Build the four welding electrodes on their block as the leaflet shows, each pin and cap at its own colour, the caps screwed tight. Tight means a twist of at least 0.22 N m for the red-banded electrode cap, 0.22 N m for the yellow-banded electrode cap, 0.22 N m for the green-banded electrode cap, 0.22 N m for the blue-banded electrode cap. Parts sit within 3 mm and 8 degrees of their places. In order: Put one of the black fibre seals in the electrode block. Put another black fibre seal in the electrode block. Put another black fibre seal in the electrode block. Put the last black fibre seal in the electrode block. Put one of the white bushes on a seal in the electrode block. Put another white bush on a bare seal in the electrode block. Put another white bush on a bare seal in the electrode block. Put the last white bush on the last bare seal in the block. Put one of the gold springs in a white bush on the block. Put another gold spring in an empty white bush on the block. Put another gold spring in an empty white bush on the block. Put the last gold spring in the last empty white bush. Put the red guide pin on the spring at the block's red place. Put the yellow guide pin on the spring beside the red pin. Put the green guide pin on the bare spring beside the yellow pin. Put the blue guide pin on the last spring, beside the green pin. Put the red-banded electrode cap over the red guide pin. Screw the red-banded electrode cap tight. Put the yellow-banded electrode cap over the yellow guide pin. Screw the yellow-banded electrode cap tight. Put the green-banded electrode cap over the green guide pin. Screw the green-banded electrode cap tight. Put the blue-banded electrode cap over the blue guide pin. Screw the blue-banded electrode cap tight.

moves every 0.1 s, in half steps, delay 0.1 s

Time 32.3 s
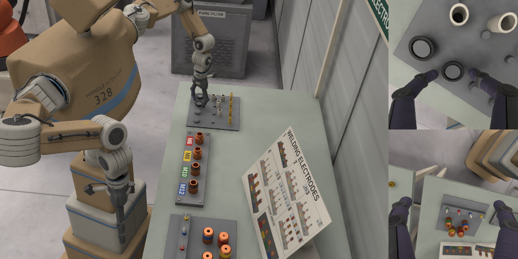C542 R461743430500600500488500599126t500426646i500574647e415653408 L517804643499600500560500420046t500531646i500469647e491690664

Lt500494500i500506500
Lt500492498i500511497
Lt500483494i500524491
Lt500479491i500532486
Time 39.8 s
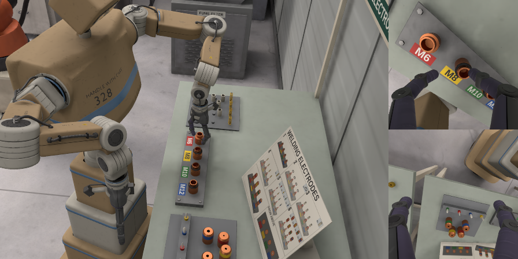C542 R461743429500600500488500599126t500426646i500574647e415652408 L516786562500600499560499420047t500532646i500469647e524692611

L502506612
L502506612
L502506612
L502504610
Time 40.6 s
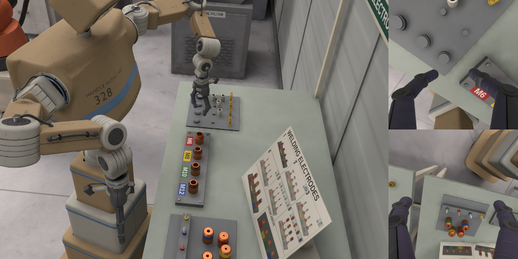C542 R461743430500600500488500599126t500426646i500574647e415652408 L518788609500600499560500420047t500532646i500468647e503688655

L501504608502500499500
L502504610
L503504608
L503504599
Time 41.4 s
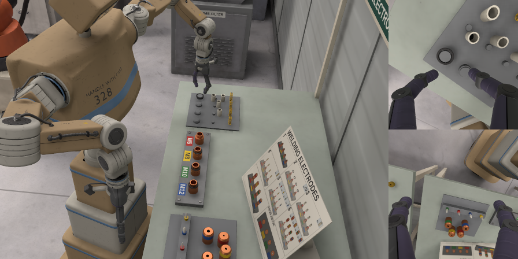C542 R461743430500600500488500599126t500426646i500574647e416652408 L519791655500600500560500420047t500532646i500468647e481685669

L498504512
L498502505
hold
hold
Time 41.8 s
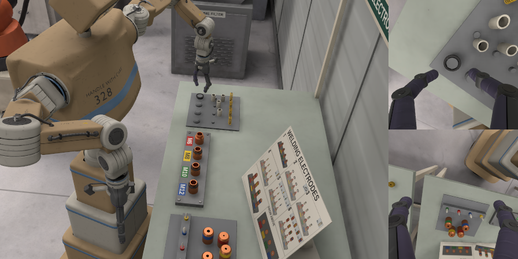C542 R461743430500600500488500599126t500426646i500574647e416652408 L519793658500600500560500420047t500532646i500468647e481685669

hold
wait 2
L498496494
hold
L497496497
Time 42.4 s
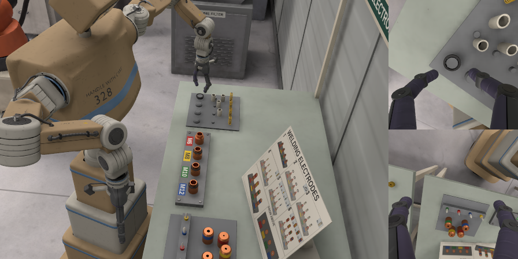C542 R461743430500600500488500599126t500426646i500574647e416652408 L519793658500600500560500420047t500532646i500468647e482685669

hold
hold
L496514502
L494530502
L494540502
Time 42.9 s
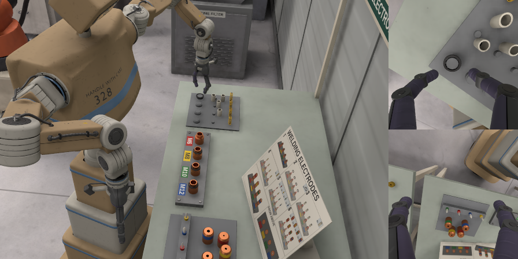C542 R461743430500600500488500599126t500426646i500574647e416652408 L519796658500600500560500420047t500532646i500468647e482685669

L496540500
L497532499
L497520499t500494500i500505500
L496512500t500490500
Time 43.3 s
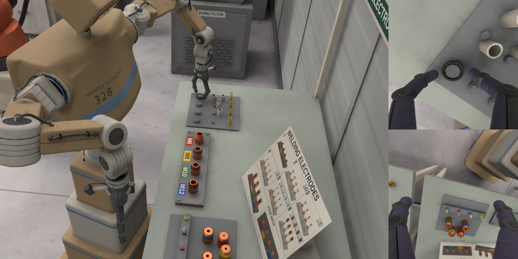C542 R461743430500600500488500599126t500426646i500574647e416652408 L519803658500600500561500420047t500532646i500468647e487688666

Lt500495500i500505500
L497500499t500495500i500506500
Lt500499500i500501500
Lt500489497i500515495
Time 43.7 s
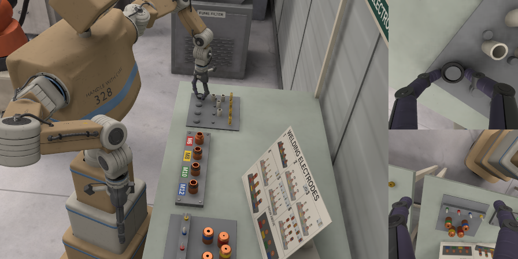C542 R461743430500600500488500599126t500426646i500574647e416652408 L518805658500600500561500420035t500525646i500474647e488689665

Lt500480493i500528489
Lt500477490i500534485
Lt500479491i500531487
Lt500480492i500529488
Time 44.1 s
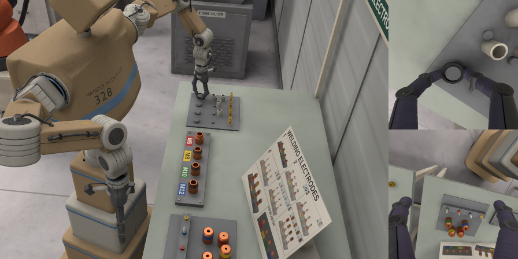C542 R461743430500600500488500599126t500426646i500574647e416652408 L519805658500600500560500420030t500523646i500476646e488689665

Lt500481493i500528489
L497492499
L497476499t500482494i500527490
L498458490
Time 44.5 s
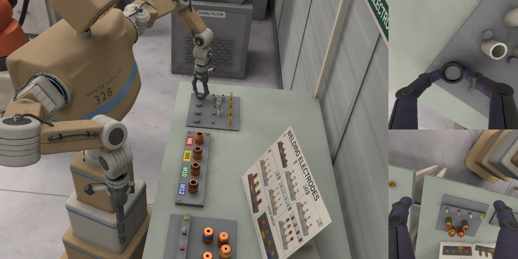C542 R461743430500600500488500599126t500426646i500574647e416652408 L518804658500600500560500420030t500522645i500476646e488689666

L497450458
L497452423
L497464401t500483494i500525491
L498478390
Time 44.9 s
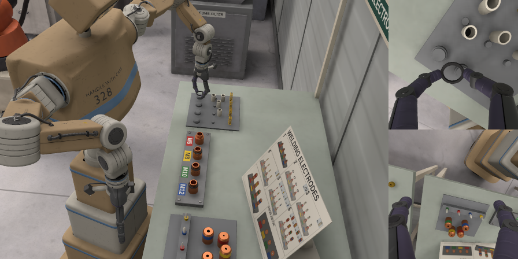C542 R461743430500600500488500599126t500426646i500574647e416652408 L518796650500600500561500420030t500523646i500476646e485686668

L496488389t500484494i500524491
L496488389i500524492e564510457
L495488387
L496486389
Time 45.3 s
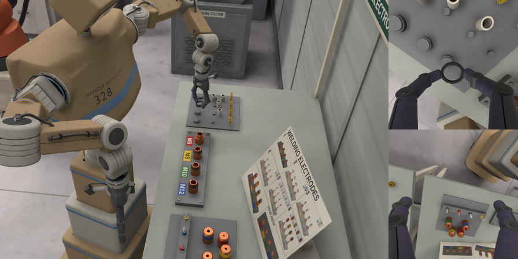C542 R461743430500600500488500599126t500426646i500574647e416652408 L518792623500600500560500420031t500523646i500476646e495688661

L494488389
L496488389
L497488390
L496488395e558508401
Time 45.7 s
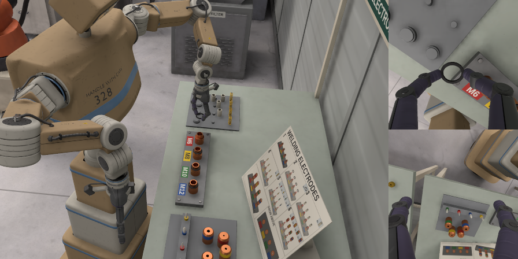C542 R461743430500600500488500599126t500426646i500574647e416652408 L518791602500600500560500420031t500523646i500475646e510692646

L497492406e546506410
L496498425e532504427
L497504451e517510449
L496506471e508512468
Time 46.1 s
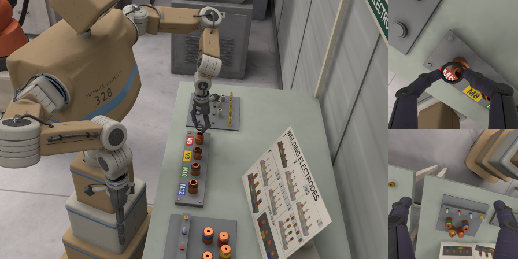C542 R461743430500600500488500599126t500426646i500574647e415652408 L518790580500600501561500420031t500523646i500475646e520693627

L496508486e504508483
L498506494
L500502500
hold
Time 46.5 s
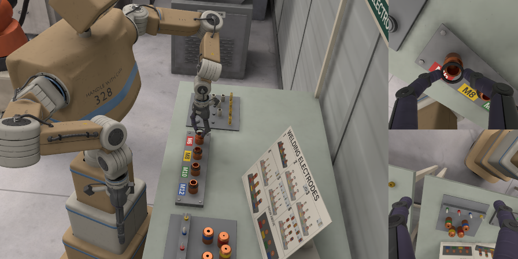C542 R461743430500600500488500599126t500426646i500574647e415652408 L517791577500600500561500420031t500523646i500475646e521695623

hold
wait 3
L498500505
hold
Lt500485495i500523492
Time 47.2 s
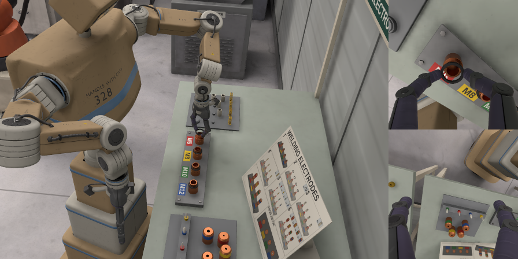C542 R461743430500600500488500599126t500426646i500574647e415652408 L518792577500600500560500420031t500523646i500475646e521695623

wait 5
L497498499
L498502496
L498506496
L497506499
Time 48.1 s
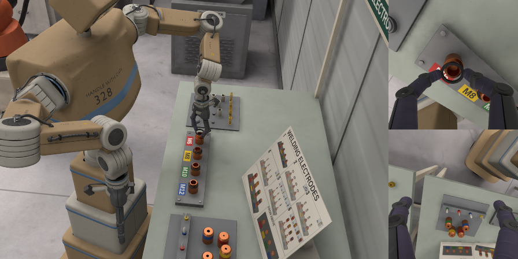C542 R461743430500600500488500599126t500426646i500574647e415652408 L518792577500600500561500420031t500523646i500475646e521696623

L496504502
L498502501
L498502501
L498502501
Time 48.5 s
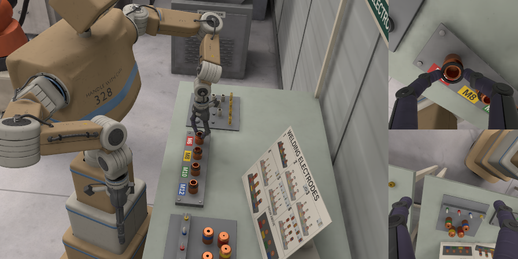C542 R461743430500600500488500599126t500426646i500574647e415652408 L517794577500600500560500420031t500523646i500475646e521696622

L498504501
L498504501
L498504501
L496504502
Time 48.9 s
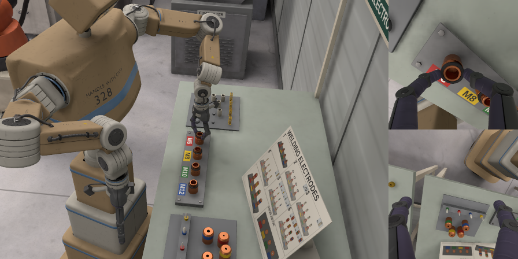C542 R461743430500600500488500599126t500426646i500574647e415652408 L518795576500600500561500420031t500523646i500475646e521697622

L496504502
hold
hold
hold
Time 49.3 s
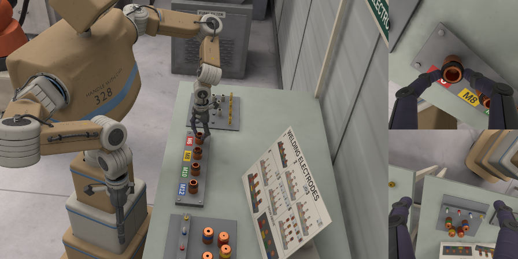C542 R461743430500600500488500599126t500426646i500574647e415652408 L517796576500600500560500420031t500523646i500475646e521698622

Lt500492498i500512497
Lt500499500i500501500
Lt500502500i500498500
Lt500504500i500496500
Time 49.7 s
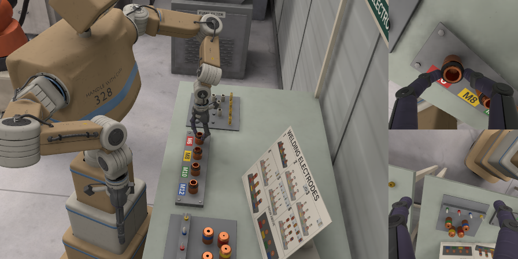C542 R461743430500600500488500599126t500426646i500574647e415652408 L517796576500600500560500420032t500523646i500475647e521698622

Lt500507500i500494500
Lt500507500
Li500497500
Lt500502500
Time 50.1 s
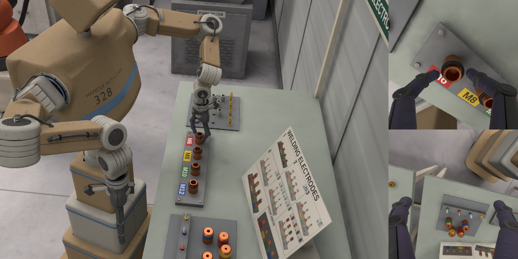C542 R461743430500600500488500599126t500426646i500574647e415652408 L517796576500600500560500420044t500530646i500469647e521698622

L499486503
L499466503i500501500
L505454517t500495500i500505500
L520450546
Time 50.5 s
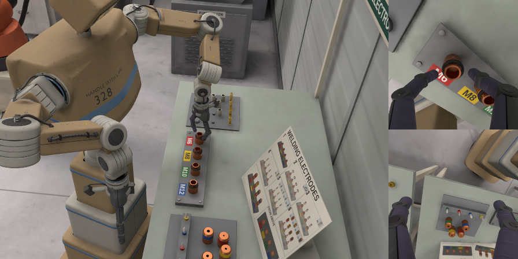C542 R461743430500600500488500599126t500426646i500574647e415652408 L517794577500600500560500420047t500532646i500469647e521696623

L533462573t500495500i500505500
L541486591t500499500i500502500
L544504598t500493498i500511497
L544510598t500499500i500501500
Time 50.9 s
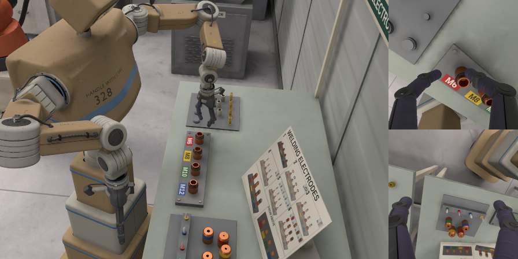C542 R461743430500600500488500599126t500426646i500574647e415652408 L524786590500600500560500420037t500527646i500474647e517690636

L546510598t500492498i500511497
L544510597t500501501i500497501
L541508589
L533508573
